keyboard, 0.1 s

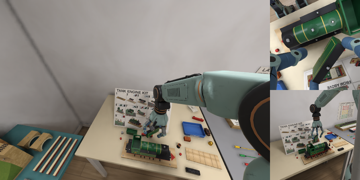R 117 528 281, -3 98 -19, -48 15 87, 76, tips 0 -23 147, 50 27 148, -51 27 147. Base. Camera 716, 0 63 78, 100 0 0

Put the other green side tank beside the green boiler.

> a6 f2 s3 k1 e8 l1 x15
